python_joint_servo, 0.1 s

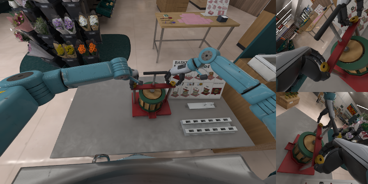R joints 53 45 -47 85 85 -70 -42, 513 -235 243, -1 -1 -100, 40 92 -1, 36, tips 15 21 124, 23 72 125, 6 72 125. L joints 75 19 -87 94 41 -69 62, 510 1 244, -1 1 -100, -94 33 1, 36, tips 15 -21 125, 24 -73 125, 6 -72 125. Torso joints 407. Base. Head -3 53. Camera 112 -4 696, 60 -3 -80, -5 -100 0
right.servo_j([0.922, 0.784, -0.817, 1.480, 1.484, -1.225, -0.730])
right.gripper.move(0.036)
right.move_thumb(0.015, 0.021, 0.124)
right.move_index(0.023, 0.072, 0.125)
right.move_middle(0.006, 0.072, 0.125)
left.servo_j([1.310, 0.330, -1.514, 1.648, 0.713, -1.212, 1.080])
left.gripper.move(0.036)
left.move_thumb(0.015, -0.021, 0.125)
left.move_index(0.024, -0.073, 0.125)
left.move_middle(0.006, -0.072, 0.125)
torso.move(0.407)
base.move(0.000, 0.000, 0.000)
head.move(-0.051, 0.923)

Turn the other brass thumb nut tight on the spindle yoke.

right.servo_j([1.051, 0.647, -0.862, 1.182, 1.636, -1.496, -1.278])
right.gripper.move(0.035)
left.servo_j([1.277, 0.188, -1.491, 1.577, 0.582, -1.543, 1.507])
left.move_thumb(0.016, -0.020, 0.125)
torso.move(0.408)
